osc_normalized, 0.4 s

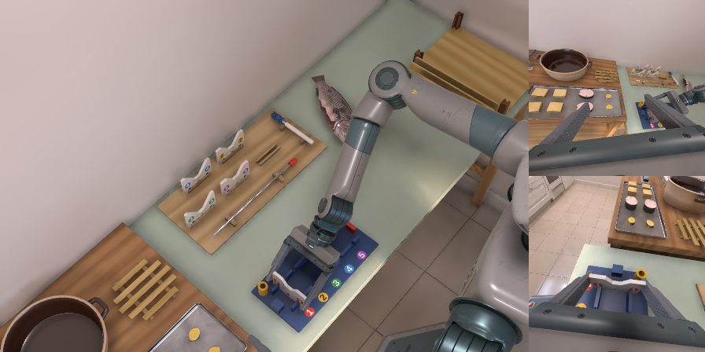R 507 150 55, 12 68 -72, 99 -17 0, 109. L 456 444 310, 71 -37 -60, -19 -92 35, 128. Base. Camera 158 713 1619, 32 -45 -84, -84 -54 -3

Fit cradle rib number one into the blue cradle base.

[-0.001, 0.000, -0.002, 0.000, 0.000, 0.000, -0.94, 0.000, 0.000, 0.000, 0.000, 0.000, 0.000, -1.00, 0.000, 0.000, 0.000]
